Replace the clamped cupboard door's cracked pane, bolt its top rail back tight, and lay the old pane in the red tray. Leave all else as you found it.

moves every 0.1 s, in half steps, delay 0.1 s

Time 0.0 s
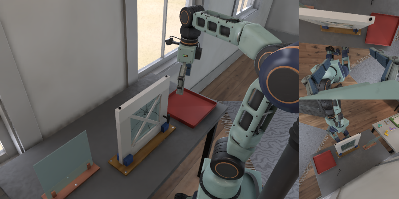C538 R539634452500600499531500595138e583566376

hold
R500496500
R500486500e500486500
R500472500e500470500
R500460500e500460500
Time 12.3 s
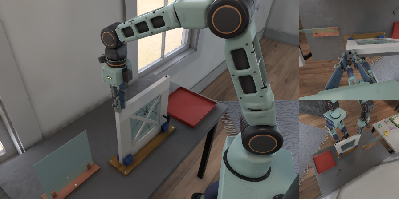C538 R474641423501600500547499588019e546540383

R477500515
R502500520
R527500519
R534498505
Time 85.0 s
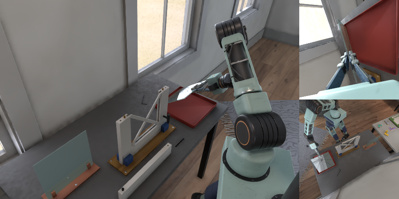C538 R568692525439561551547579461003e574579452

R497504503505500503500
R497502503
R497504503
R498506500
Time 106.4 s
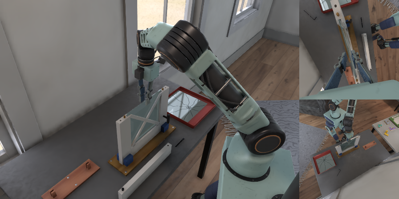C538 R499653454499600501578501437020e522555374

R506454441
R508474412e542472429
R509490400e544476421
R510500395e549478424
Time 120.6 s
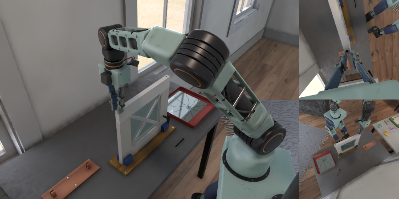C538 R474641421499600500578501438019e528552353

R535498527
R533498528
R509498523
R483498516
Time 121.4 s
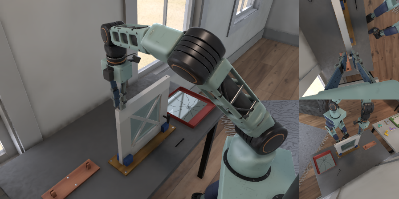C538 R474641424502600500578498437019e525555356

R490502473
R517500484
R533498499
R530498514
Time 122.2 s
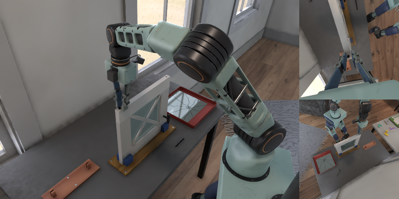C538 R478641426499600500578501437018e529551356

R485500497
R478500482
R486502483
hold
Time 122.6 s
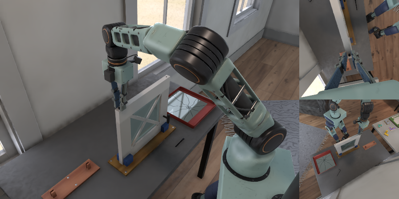C538 R475641424500600500578500437017e527553356

hold
hold
R494498489
R489500480
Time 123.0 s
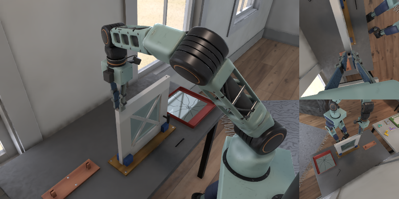C538 R475641423500600500578500437017e527553355

R496500480
R508500488e505500487
R517500504
R528500514
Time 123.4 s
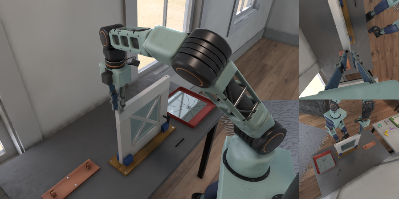C538 R474641420499600500578501437018e528552353

R537500527
R533502532
R510502527
R483502518
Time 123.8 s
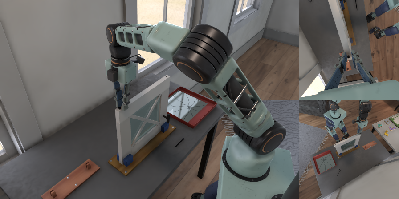C538 R478641426499600500578501437017e528552356

R468500503
R470500484
R463502473
R465502469
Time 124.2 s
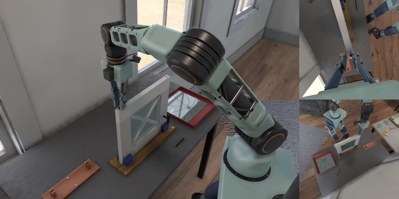C538 R474641425502600500578499437019e525555356

R488502472
R517500482
R533500499
R530498516e508492500
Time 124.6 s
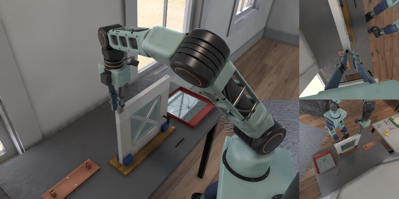C538 R475641421499600500578501438019e529552354

R535502527
R533502530
R510500527
R484500520
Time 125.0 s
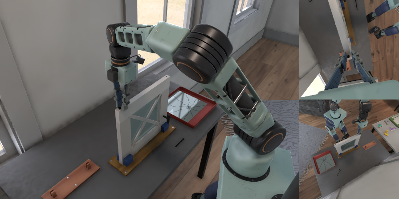C538 R478641426499600500578501437017e528552356

R467500501
R470502484
R463502473
R465502471
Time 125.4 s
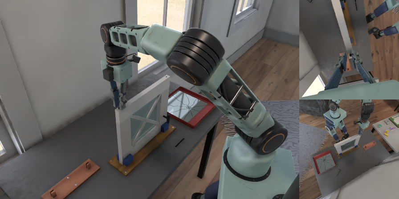C538 R474641424502600500578499437019e525555356

R483500477
R502500489
R520500506
R522500518
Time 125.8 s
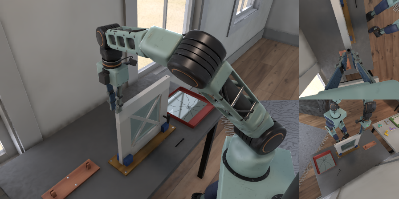C538 R474641422500600500578500437017e527553355

R514500515
R503500505
R500500500
hold
R500498500
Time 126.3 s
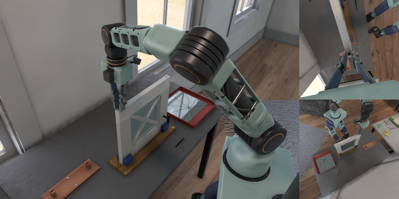C538 R475641424500600500578500437017e527553356

R500490500
R502480502
R519472510498500502500
R537472521495500505500e523480513
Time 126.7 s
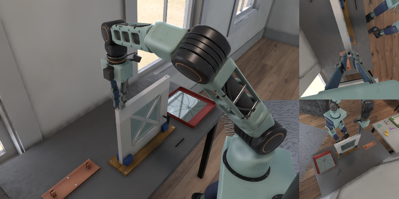C538 R477637425499600500578500437017e529551356

R565482535490500508500
R583494545488500509500
R591498552488502509500
R591500550486500511500
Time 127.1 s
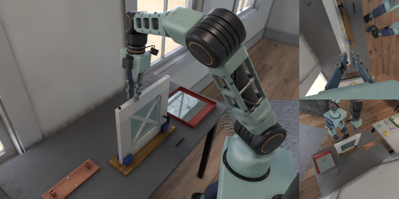C538 R493634434492599491577500437017e538544365

R590502548486500511500
R593500550488500509500
R593500550488500509500e516492556
R591502550488500511500e507500560
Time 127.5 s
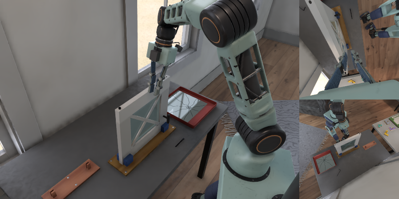C538 R513634445484597481577501437017e544540377

R591508550486500511500
R591516550486500509500
R584534547484500512500
R574554541484500512500
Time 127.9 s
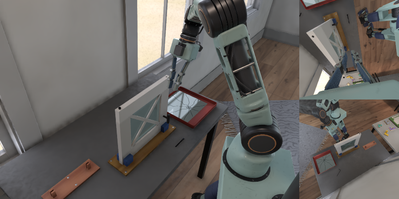C538 R533639456475592470578500437017e544543395

R561574534484502512500
R547588527486502511500
R533596521488500511500e486566597
R524600515488500511503e489572590
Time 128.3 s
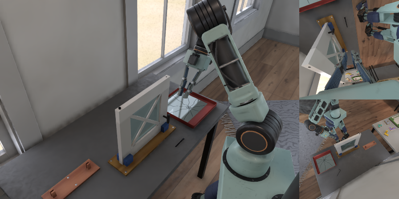C538 R543657462466585459577500436017e541556418

R519604512488500511500e499576588
R519602512488502511500e508578582
R519600512488502511500e515582579
R519602512488500511500e520588575
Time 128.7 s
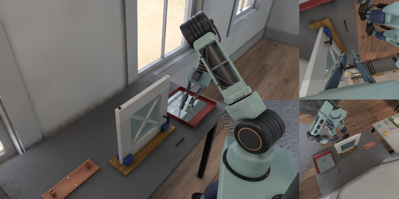C538 R547679464459576450577500436020e542574437

R519602514490500510500e525592570
R519602512490502510500e532596563
R519600510490502508500
R516600509490500508500
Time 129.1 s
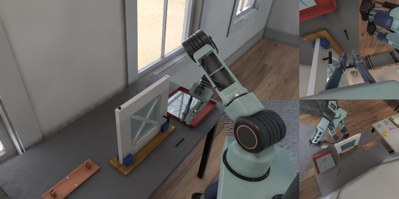C538 R551702467453567443577500436020e550596452

R508588507495500505500
R502572500498502502500
R500550498
R498530498
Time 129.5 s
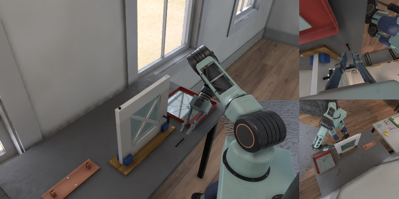C538 R552718468451564441577500436020e555610457

R500512500
hold
R500500500
hold
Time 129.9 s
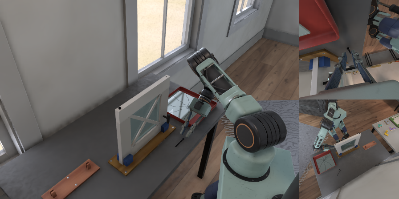C538 R552720467451564441576500436020e555611457

hold
R500502500
R498504498
R497508495e491508498
R497508495
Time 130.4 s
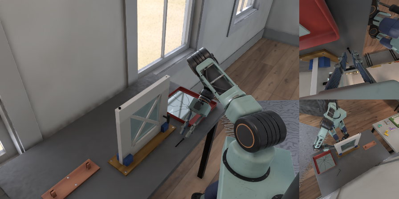C538 R552720467451564442576500436020e554612457

R495508495
R495508495
R497508495
R497508495
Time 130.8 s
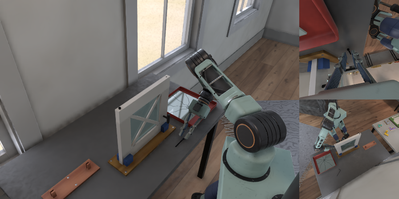C538 R551722466451564442576500436020e553613457

R497508497
R498510498
R500510500
R500510500
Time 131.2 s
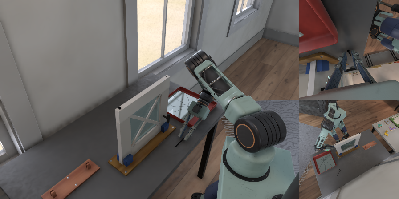C538 R550724465451564441577500436020e553614457

R500510500
R500500500
hold
hold
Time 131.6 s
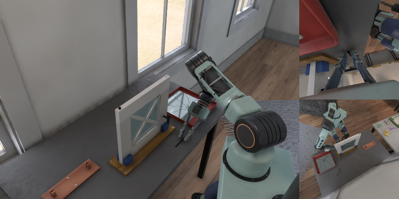C538 R550724465451564441576500436020e553614457

hold
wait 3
R500500502500500500480
hold
hold
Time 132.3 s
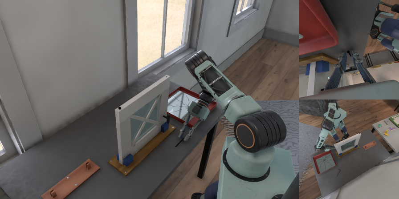C538 R550724466451564442576500436016e553614457

hold
hold
hold
hold
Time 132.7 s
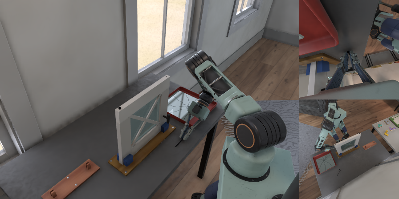C538 R550724466451564442576500436008e553614457

hold
R500490500
R500478500502500500500
R500458500507500494500
R500438500512498489500
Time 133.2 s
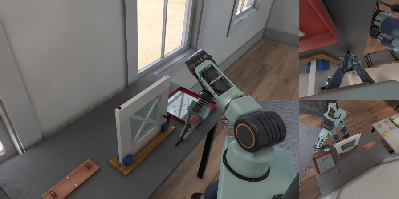C538 R550721466451565443576500435008e552608456

R500418502519498484500
R498406502522500479500e441388435
R498404502526500476500
R497408503526498476500
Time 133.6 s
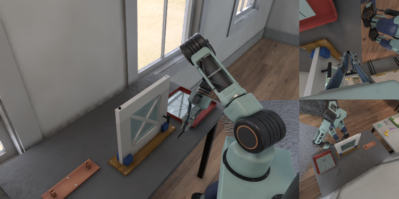C538 R550703466461580454576501435008e540584442

R497408503526498476500
R497410503526500476500e464414399
R497410503526500476500e468422392
R497412503526500476500e478432390
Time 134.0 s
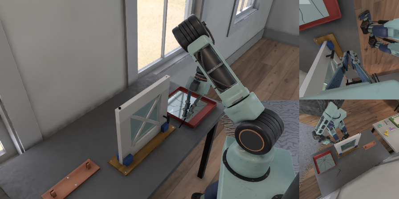C538 R550682467477593473576500436008e533564420

R497410505527500476500e484440387
R497408505527500476500e488448386
R497410505526500476500e490462390
R497408505526500476500e488474390
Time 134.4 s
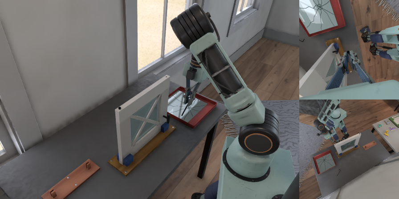C538 R549662467494600494576501435008e530552394

R497410503527500476500e485488395
R497410505527500476500e480502398
R497408505527500476500e473518405
R493410506525500474500
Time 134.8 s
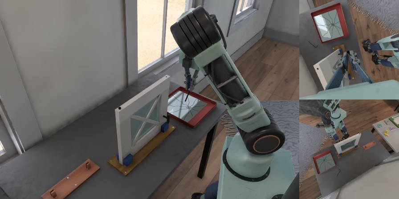C538 R549642468511598515577501436008e527551372

R485414507527500474500
R474420514527500476500
R450432525526500476500
R426452535522500479500
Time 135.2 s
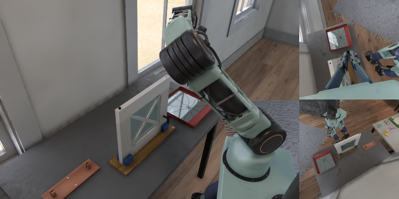C538 R545624470528590535577501436008e519560358

R410476540519500482500
R410494540514500487500
R424508535510498492500e461550519
R442516527507498496500e470542515
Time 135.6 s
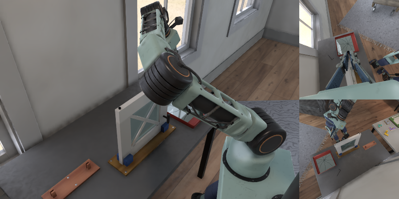C538 R526619478539581545576499435008e509573361

R470522513e485526505
R491522504e494512499
R500512500e499502496
R500504498500500500500e500500498
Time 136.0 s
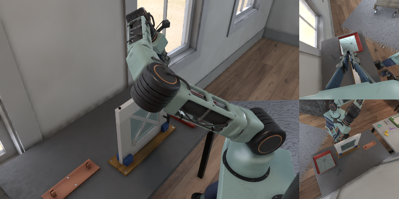C538 R520624481539579547577500436008e506577362

Re500500498
hold
hold
R500504500
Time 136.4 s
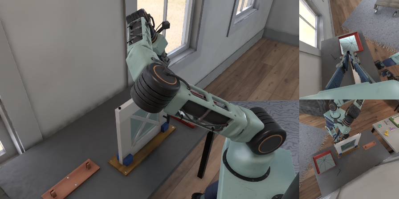C538 R520624481539579547577500436008e506577362

R500508500
R500508500
R498508500
R498510500
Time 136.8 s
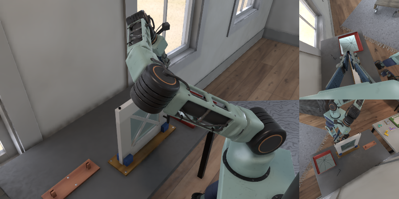C538 R520625481539579547577500436008e506577362

R500510500
R500510500
R500510500
R500510500
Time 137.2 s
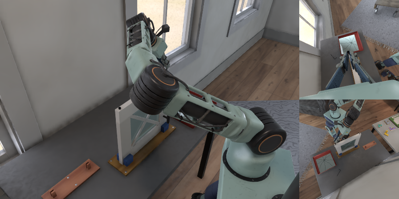C538 R520627481539579547577500436008e506578362

R500500500
hold
hold
hold
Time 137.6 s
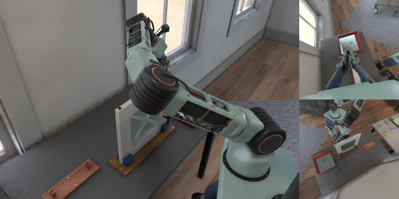C538 R520627481539579547577500436008e506578362

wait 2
R500496500
R500490500
R500488500
R500488500
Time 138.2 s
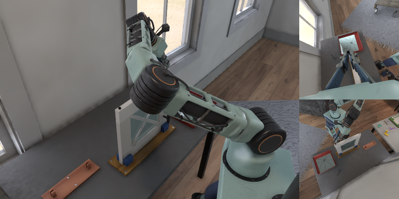C538 R520626481539579547577500436008e506577362

hold
hold
hold
R500502500
R502506502
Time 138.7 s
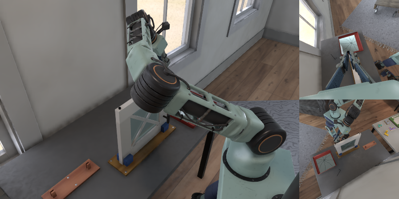C538 R520625481539579547577500436008e506577362

R502508502
R500510502
R500512500
R500512500
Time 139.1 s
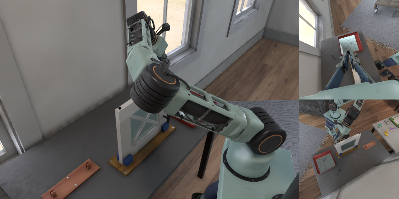C538 R520627481539579547577500436008e506577362

R500510500
R500510500
R500510500
R500510500
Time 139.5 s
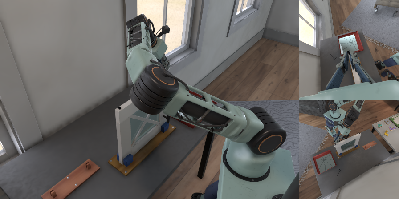C538 R520629481539579547577500436008e505578362

hold
R500502500
hold
hold
R500510500
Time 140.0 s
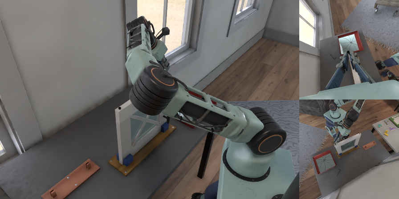C538 R520630481539579547577500436008e505578362

R500520500
R500528500498500500500
R500528500495500505500
R502522502488500511500
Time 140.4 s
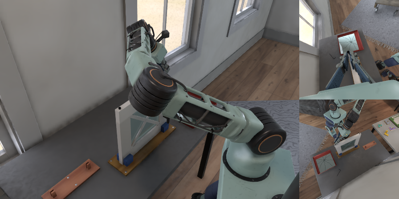C538 R520635481539580546577500436008e505579362

R502514502480500519500
R503510503473500524500
R503512503471500525500e533448567
R503512503473500524500e530460563
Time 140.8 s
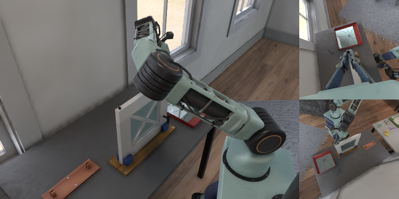C538 R521638482527591532576500435009e511569374

R502510502474498522500
R502506502481498516500
R500504502490500510517
hold
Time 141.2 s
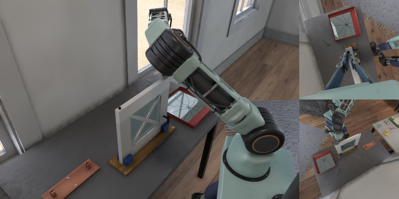C538 R521640482513598516577500436009e516563384

hold
R502500500500500500500
hold
hold
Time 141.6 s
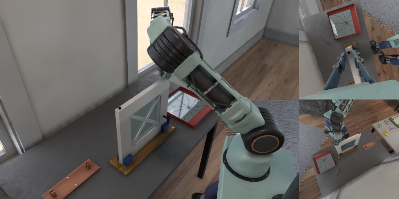C538 R521640482512598515577500436026e516563384

hold
R500500502498498500500
R503498503495494503500
R505496505490488508500
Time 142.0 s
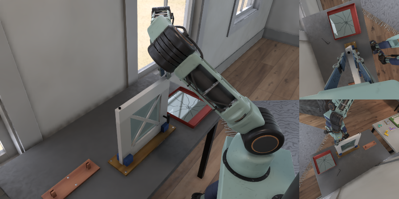C538 R522640482511598514578500438026e517562386

R505492505486484511500
R506490507484482512500
R506494507484484510500
R503496505489488506500
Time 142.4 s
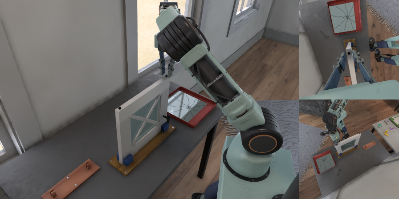C538 R523638484503600503585500448026e523558395

R502496502493492506500
hold
hold
hold
